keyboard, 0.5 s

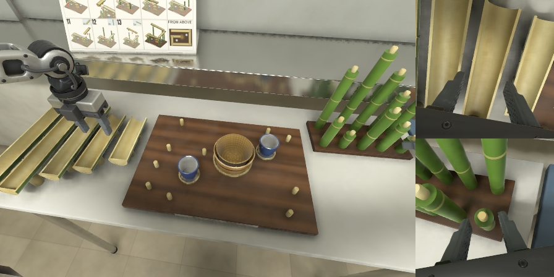R 575 450 342, -21 77 60, 94 0 34, 40. L -310 427 373, 0 100 0, 99 0 -14, 58. Base. Head 8 52. Camera 512, 0 78 62, 100 0 0

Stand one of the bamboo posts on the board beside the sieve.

R> a4 f12 w10
